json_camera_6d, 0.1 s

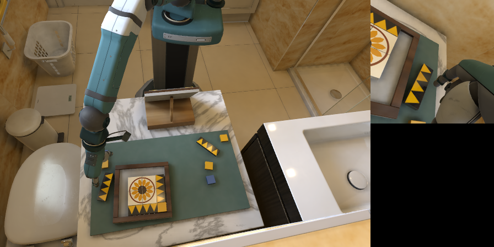R -282 158 755, -7 32 94, -31 89 -33, 68, tips 15 -10 123, 16 103 124, 7 44 74. Base. Camera 822, 9 -49 -87
{"arm": {"position": [-0.282, 0.158, 0.755], "rotation": [0.949, 0.314, -0.033, -0.307, 0.894, -0.328], "gripper": 0.068, "thumb": [0.015, -0.010, 0.123], "index": [0.016, 0.103, 0.124], "middle": [0.007, 0.044, 0.074]}, "base": [0.000, 0.000, 0.000]}

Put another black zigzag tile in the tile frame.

{"arm": {"position": [-0.279, 0.164, 0.744], "rotation": [0.958, 0.285, 0.016, -0.260, 0.894, -0.365], "gripper": 0.072, "thumb": [0.016, -0.012, 0.122], "index": [0.015, 0.105, 0.124], "middle": [0.007, 0.044, 0.074]}, "base": [0.000, 0.000, 0.000]}
